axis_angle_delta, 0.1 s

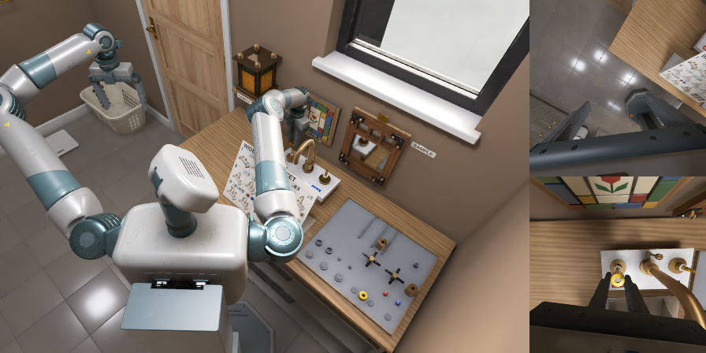R 771 -327 192, -1 0 -100, -78 -63 1, 31. L 606 323 514, 0 0 -100, 0 -100 0, 128. Base. Camera -328 -185 1279, 63 -1 -78, 2 -100 2

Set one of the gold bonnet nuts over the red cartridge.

right position: 0.0 0.0 -2.0; rotation: -0.08 -0.82 -0.57 0.4; gripper: 0.0
left position: 0.0 0.0 0.0; rotation: 0.72 -0.64 -0.27 0.1
base: 0.0 0.0 0.0
